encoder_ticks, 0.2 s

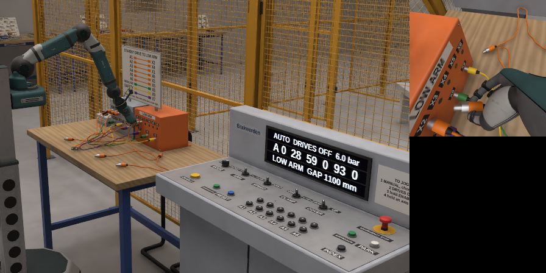R joints 12 56 104 -6 99, 637 -94 992, 56 49 -67, -1 -80 -59, 3, tips 12 35 123, 22 61 125, 7 45 63. Torso joints 867. Base. Camera -905 -2778 1824, 58 76 -28, 80 -60 2
2188,2682,3228,1975,3176,3,12,35,123,22,61,125,7,45,63,867,0,0,2048

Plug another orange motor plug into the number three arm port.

2172,2710,3159,2045,3214,0,21,58,114,20,37,115,7,45,63,867,0,0,2048
